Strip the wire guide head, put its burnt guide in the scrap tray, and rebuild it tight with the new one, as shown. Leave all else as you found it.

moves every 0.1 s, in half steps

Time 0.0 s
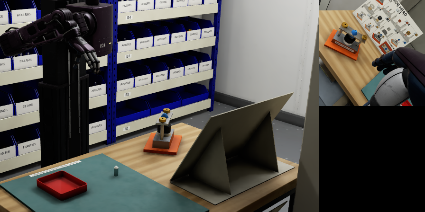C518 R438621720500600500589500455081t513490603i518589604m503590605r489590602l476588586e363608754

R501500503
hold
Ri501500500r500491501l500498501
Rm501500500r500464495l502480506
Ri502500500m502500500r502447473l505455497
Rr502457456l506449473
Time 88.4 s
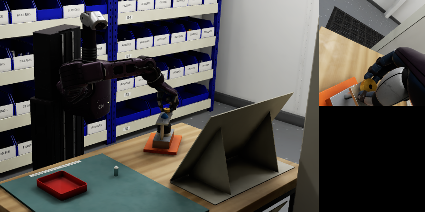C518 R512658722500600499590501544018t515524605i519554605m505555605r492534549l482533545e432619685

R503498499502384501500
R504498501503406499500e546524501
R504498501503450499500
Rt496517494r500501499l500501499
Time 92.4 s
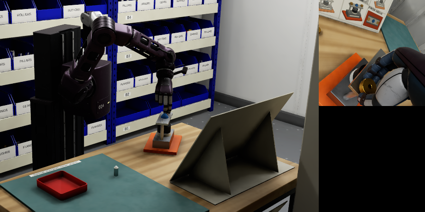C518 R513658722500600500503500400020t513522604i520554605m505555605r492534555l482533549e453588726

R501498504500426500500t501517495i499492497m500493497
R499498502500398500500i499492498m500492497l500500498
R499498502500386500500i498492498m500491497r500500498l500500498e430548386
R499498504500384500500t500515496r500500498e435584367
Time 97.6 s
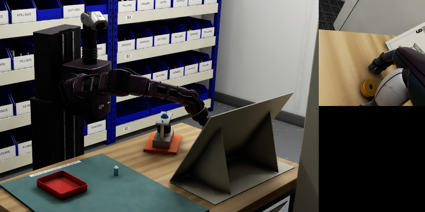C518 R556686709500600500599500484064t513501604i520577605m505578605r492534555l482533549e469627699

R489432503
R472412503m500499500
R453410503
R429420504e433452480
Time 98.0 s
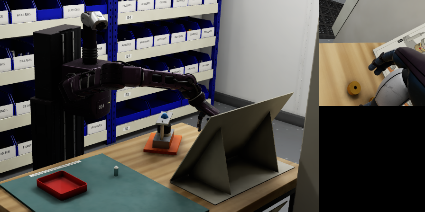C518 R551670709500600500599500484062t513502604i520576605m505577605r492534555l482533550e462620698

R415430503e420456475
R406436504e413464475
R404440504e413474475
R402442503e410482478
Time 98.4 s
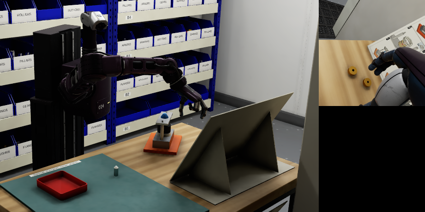C518 R533657709501600500599499484062t513502604i520576605m505577605r492534555l482533550e445612692

R404448502e414490480
R410460504e420500482
R423482504e434508484
R448516504
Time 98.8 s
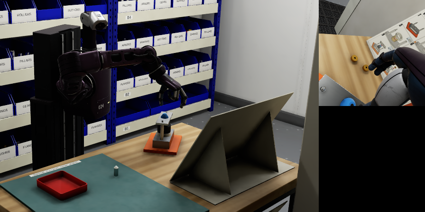C518 R514648709501600500599499484062t513502604i520576605m505577605r492534555l482533550e429612688

R472532503
R491522503
R499508502
hold
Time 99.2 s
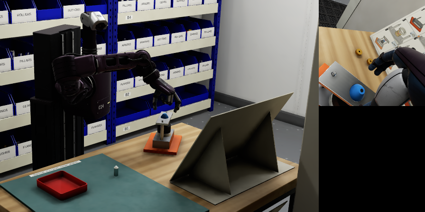C518 R511653709500600500599500484062t513502604i520576605m505577605r492534555l482533550e426614687

hold
R499500502
hold
R498500499
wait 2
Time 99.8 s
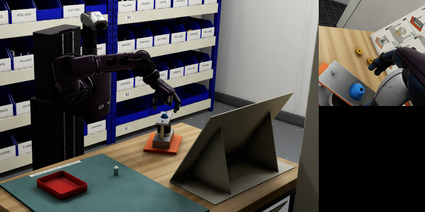C518 R511653709500600500599500484062t513502604i520576605m505577605r492534555l482533550e425615686

hold
R501522503500502500500t500505500i500496500m500496500
R501542504t500506500i500494500m500495500
R499544502t500506500i500494500m500495500
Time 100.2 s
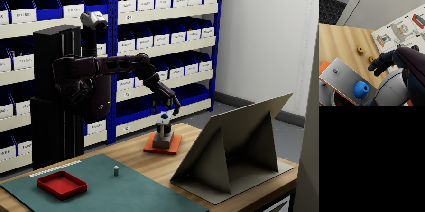C518 R511657709500600500599500483055t513505604i520573605m505573605r492534555l482533550e426616686

R499532502t500506500i500494500m500495500
R501516504t500505500i500495500m500495500
R501506504t500505500i500495500m500495500
Rt500504500i500495500m500495500
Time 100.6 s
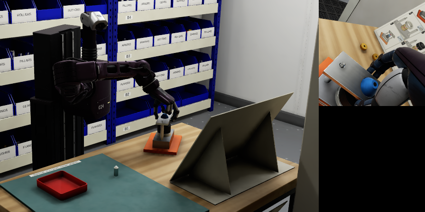C518 R511662709500600500599500484043t513511604i520566605m505567605r492534555l482533550e426618685

Rt500499500i500495500m500495500
Ri499500500m500495500
Rt500507500i499498500m500498500
Rt501516498i499495499m500497499r500500498l501500498
Rt502522497i499491499m500494498
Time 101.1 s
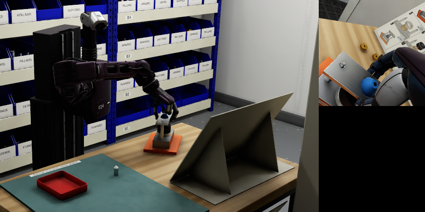C518 R511662709500600500599500484040t512512604i520564605m505565605r492534554l482533549e426618685

R499496502t502519497m500493498r500500497
R501476503t501519496i499490498m500491497l501500498
R502450501r500500498e495478509
R503420503i500489498r500500498l500500498e497468516
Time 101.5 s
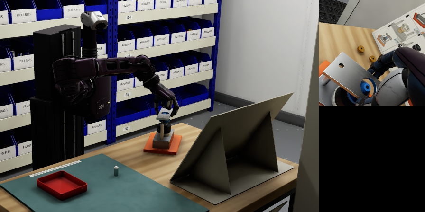C518 R511655709500600500599500484039t512513604i519564605m506564605r492534552l483533546e426616686

R508406501m499491498r500500498l500500498e506464521
R539430496e531470521
R571472490r500500498l500500498e561480520
R591522486e573498516
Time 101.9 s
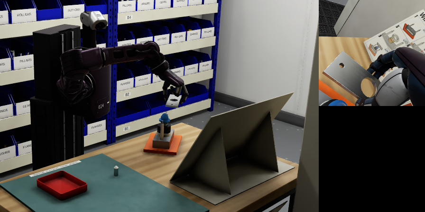C518 R521645707500600500599501484039t512513604i520564605m505564605r492534549l482533544e432610690

R594550485e578514513
R590562484t502519497r500501499l500501499e578524511
R590566484e580530514
R589568485e581534516
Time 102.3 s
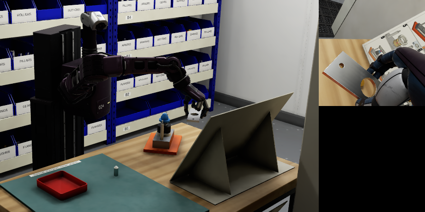C518 R540658704499600501599501484039t512513605i520564605m505564605r492534548l482534543e449614693

R587570487e580542518
R573576489r500501499l500501500e568546516
R556580491e553548511
R533576496e534542505
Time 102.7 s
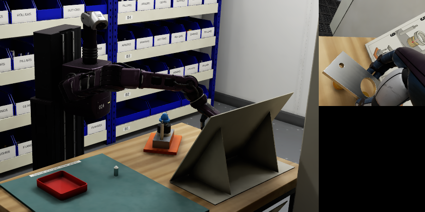C518 R554674702499600500599501484039t513513605i520564605m505564605r492535547l482535543e464623697

R517568499e519534500
R506554502e511526497
R499536502e503514497
R497518503
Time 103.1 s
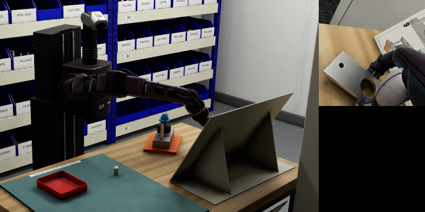C518 R556684702500600500599500484039t513513605i520564605m505564605r492535547l482535543e467628697

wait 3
R499502502t501515498i499493499m500493499r500501499
Rt500505500i500497500m500498500r500501500
R499500502t500499500i500501500m500501500r500499500
Rt500497500i500503500m500503500r500499500
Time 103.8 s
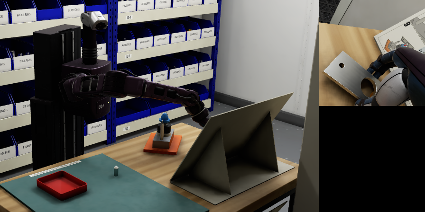C518 R556684702500600500599500484042t512511605i520565605m505566605r492535547l482535543e467628697

Rt500495500i500505500m500505500
Rt500491500i500510500m500509500r500499503l501498502
Rt500494500i500508500l500499502
Ri500504500r500499506l500499505
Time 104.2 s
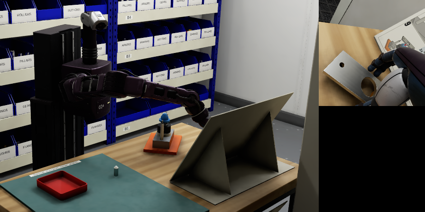C518 R556685702500600500599500484058t512503605i520574605m505574605r492534550l482534545e467628697

Rl500499504
Rt500501500l500500503
R499492502r500500502
R497468503l500500501
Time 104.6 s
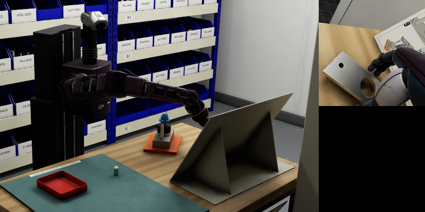C518 R556684702500600500599500484058t512504605i520574605m505575605r492534554l482533549e467628697

R492438504l501499501
R475416506r500500501
R456408511e456452492
R434416514e437448485
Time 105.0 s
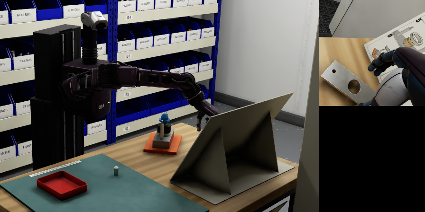C518 R549667702500600500599500483058t512504605i520574605m505575605r492534555l482532550e461621696

R416426518e422452480
R407438520e415462478
R403440520e412470479
R403442520e413478482
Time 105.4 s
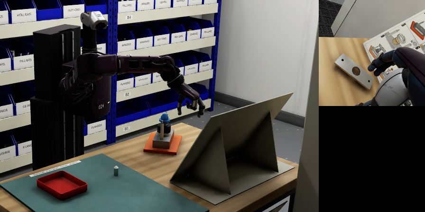C518 R530654706501600500599499483058t512504605i520574605m505575605r492534555l482532550e444613692

R403446520e417486485
R411468521e423498485
R420494518e432510484
R448526512
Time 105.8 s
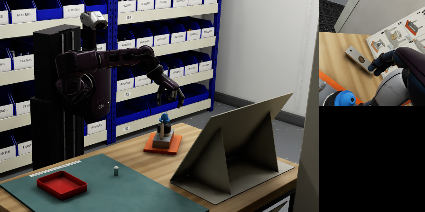C518 R513649709501600500599499483058t512504605i520574605m505575605r492534555l482532550e428612688

R475544506
R492536504
R499514504
hold
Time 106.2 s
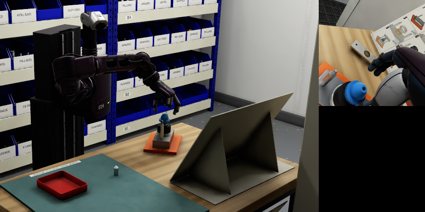C518 R511655709500600500599500484058t512504605i520574605m505575605r492534555l482532550e426615686

hold
hold
hold
R501522503t500503500i500495500m500495500
R501542503
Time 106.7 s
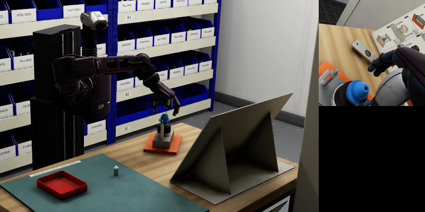C518 R511657709500600500599500484054t512505605i520572605m505572605r492534555l482532550e426615686

R499544502t500504500m500495500e503528486
R499530502t500503500i500495500m500495500e502526488
R499516502t500503500i500495500m500495500
Rt500503500i500495500m500495500
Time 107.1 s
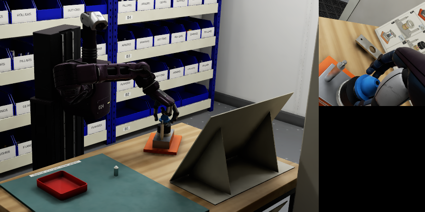C518 R511663709500600500599500484044t513509605i520566605m505566606r492534555l482532550e427619684

Rt500504500i500495500m500495500
Rt500504500i500494500m500495500
Rt500504500i500494500m500495500
Rt500505500i500494500m500494500
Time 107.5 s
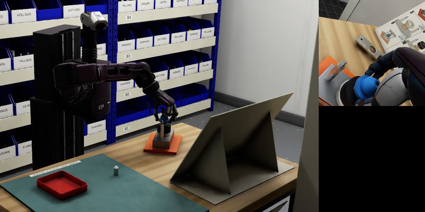C518 R511663709500600500599500484036t512512605i521560606m505561606r492534555l482532550e426619684

Rt500501500i499498500m500499500
Rt501506499i499497499m500498499r500500499
R499496502t501512498i499495498m500496498r500500498l500500498
R499480502t501514498i499494499m500495498r500500497
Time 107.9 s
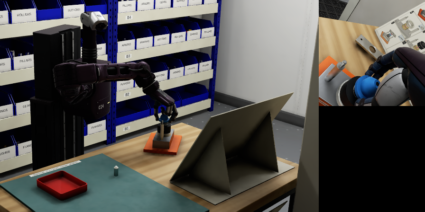C518 R511663709500600500599500484034t513513605i520560605m505560605r492533554l482533549e426619684

R501458498i499494499l501500498
R496440480t501513498i499492499m500493498r500500498l501500498
R491436457r500500498
R485462430r500500498l500500498
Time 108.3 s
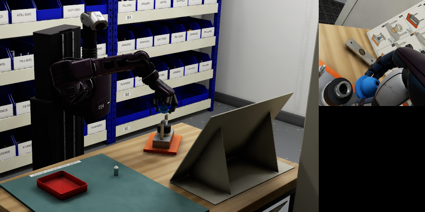C518 R510651703500600500599500484034t513513605i520559606m506560605r492533551l483533546e424618684

R484498410e469528485
R484528404t500513498r499500498l500500498e468538483
R485544413e473540485
R488568435e478546484
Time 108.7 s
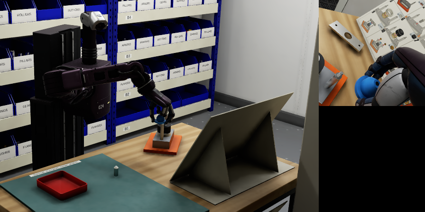C518 R507658684500600501599500484034t512513605i520559606m506560605r492533549l482533544e419625681

R491588457r500501498l500501499e484544486
R496594480e487546487
R499588496e491546489
R501576503e494536492
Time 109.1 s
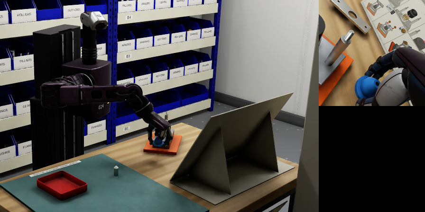C518 R506677679500600500599500484034t512513605i520559606m506560605r492534548l482534544e416634679

R499564504e497524495
R499548504
R499534504
R501518503
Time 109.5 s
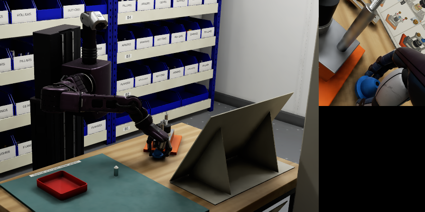C518 R506686680500600500599500484034t512513605i520559606m506560605r492534548l482534543e416638678

hold
hold
R499500502t502510499i500495499m499496499r500501500l500501500
Rt501503500i500498500m500498500
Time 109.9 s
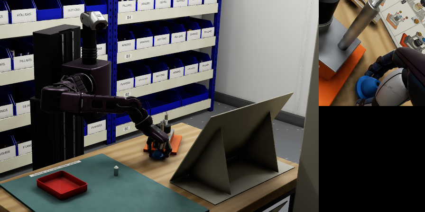C518 R506686680500600500599500484034t512513605i520559606m505560605r492534548l482534543e416638678

Rt500499500i500501500m500501500r500499500l500499500
Rt500497500i499503500m500503500r500499500l500499500
Rt500495500i500505500m500505500
Rt500493500i500512500m500510500r500500503l500500503
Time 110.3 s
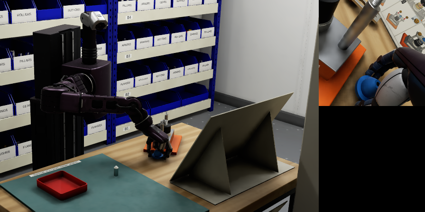C518 R506686680500600500599500484043t512508605i520563606m505564606r492534548l482533544e416638678

Rt500497500i500509500m500508500
Rt500501500i500505499r500501504l500501504
Rm500501500r500501503l501500503
Rr500500503l501499503
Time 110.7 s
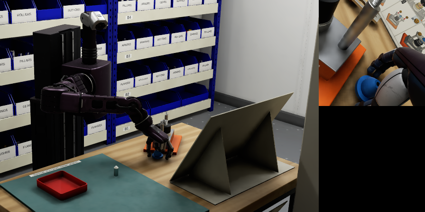C518 R506686680500600500599500484050t512508605i520570605m505570605r492534553l482534548e416638678

R499494502
R499470502r500500502
R501444503l500500501
R501420504
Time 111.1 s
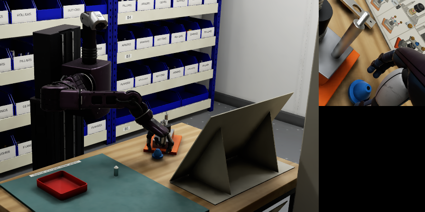C518 R506679680500600500599500483050t512508605i520570605m505570606r492534555l482533550e416637678

R501406511
R505406529e509460509
R510416552e517454512
R515438577e521454513
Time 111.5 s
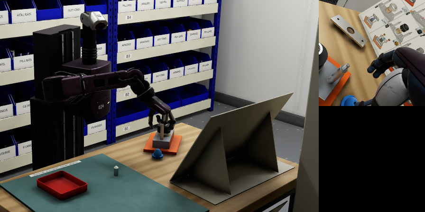C518 R507661687500600500599500484050t512508605i520570605m505570606r492534555l482533550e418629680

R516458590
R515474589
R513482580
R511496567
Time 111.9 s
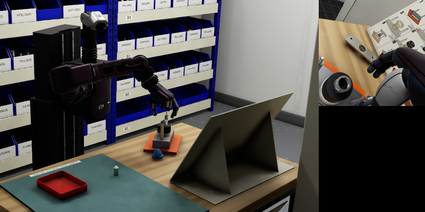C518 R510656704500600500599500483050t512508605i520570605m505570606r492534555l482533550e424622683

R508506551
R505508529
hold
hold
hold
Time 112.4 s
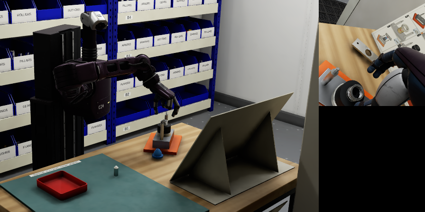C518 R511657709500600500599500483050t512508605i520570605m505570606r492534555l482533550e427620684

R499522504t501504500i500494500m500495500
R499542504
R499544502t500504500i500495500m500495500e496516492
R499532502t500504500i500495500m500494500e497508497
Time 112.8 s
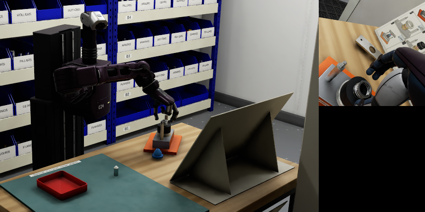C518 R511663709500600500599500484041t513512605i520565605m505566606r492534555l482533550e427622683

R499516502t500504500i500495500m500494500e497506497
Rt500504500i500495500m500494500e498502499
R501500503t500505500i500495500m500494500
Rt500505500i500496500m500494500
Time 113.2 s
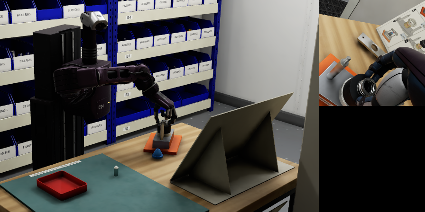C518 R511666709500600500599500484030t513516605i520559605m505558606r492534555l482533550e427623683

Rt500505500i500496500m500494500
Rt500505500i500495500m500494500
Rt500500499m500499499
Ri500495500
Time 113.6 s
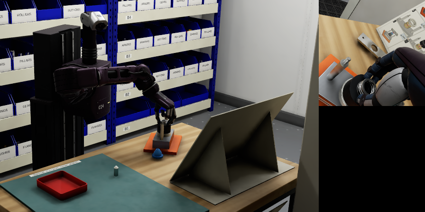C518 R511665709500600500599500484023t513519605i520554605m505554606r492534555l482533550e427623683

Rt500506499i500499500m500496499
Rt501512498i499499499m500494498r500500499l500500499
Rt501513498i499498499m500494498r500500497l500500498
Rl501500498
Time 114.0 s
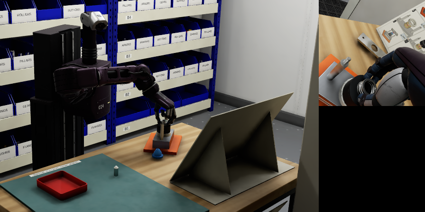C518 R511666709500600500599500484021t513520604i520554605m506554606r492534554l482533549e427623683

Rt500510498m499493498l501500498
Ri499496499r500500498l501500498
Rr500500498l500500498
R499496502
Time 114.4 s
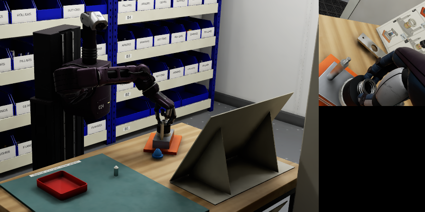C518 R511665709500600500599500484021t513520605i520554605m505554606r492534551l483533547e427623683

R499478502r499500498l500500498
R502456507
R509438524
R519434544m500493497r500501498l500501499
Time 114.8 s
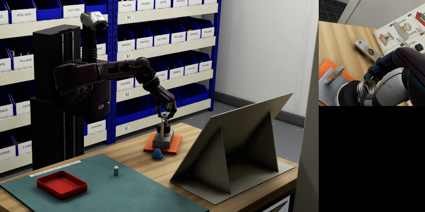C518 R511658711500600500599500484021t513520605i519554605m505553606r491534549l482533545e428619684

R530458569500500500500e544452532
R538488589e559454537
R542516594e568466537
R540534589t499511498i500496499r500501499l500501499e570478536
